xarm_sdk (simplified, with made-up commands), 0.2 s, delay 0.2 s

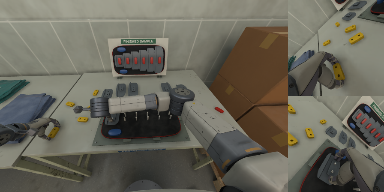R 478 158 60, 0 0 -100, 100 1 0, 59, tips 15 9 124, 24 83 125, 6 84 125, -10 41 57, -22 41 51. L 420 492 15, 1 0 -100, -100 3 -1, 56, tips 15 -8 125, 25 -79 126, 6 -80 126, -10 -41 66, -21 -39 60. Base. Head -4 44. Camera 132 -7 539, 72 -5 -69, -7 -100 0
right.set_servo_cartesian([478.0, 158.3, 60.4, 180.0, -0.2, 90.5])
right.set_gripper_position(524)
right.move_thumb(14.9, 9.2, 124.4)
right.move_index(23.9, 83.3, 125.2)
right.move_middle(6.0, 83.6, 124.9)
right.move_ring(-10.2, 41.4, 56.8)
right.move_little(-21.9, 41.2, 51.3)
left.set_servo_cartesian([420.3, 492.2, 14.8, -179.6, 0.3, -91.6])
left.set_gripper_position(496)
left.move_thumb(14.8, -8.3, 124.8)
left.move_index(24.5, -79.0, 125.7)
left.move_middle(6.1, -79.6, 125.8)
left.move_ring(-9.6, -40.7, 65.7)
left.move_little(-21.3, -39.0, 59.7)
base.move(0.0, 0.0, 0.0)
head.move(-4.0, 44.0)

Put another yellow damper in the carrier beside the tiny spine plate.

right.set_servo_cartesian([475.3, 127.6, 87.2, 179.9, -0.1, 105.9])
right.set_gripper_position(382)
right.move_thumb(15.1, 18.8, 124.3)
right.move_index(23.7, 75.1, 125.2)
right.move_middle(6.0, 76.0, 124.9)
right.move_ring(-10.1, 40.2, 65.6)
right.move_little(-21.2, 39.3, 59.4)
left.set_servo_cartesian([419.2, 492.5, 17.0, -179.8, 0.2, -91.6])
left.set_gripper_position(360)
left.move_thumb(16.0, -23.1, 123.7)
left.move_index(22.7, -73.1, 124.6)
left.move_middle(6.1, -74.0, 124.4)
left.move_ring(-9.6, -40.7, 62.7)
left.move_little(-20.8, -39.0, 56.7)
base.move(0.0, 0.2, 0.0)
head.move(-3.9, 44.0)
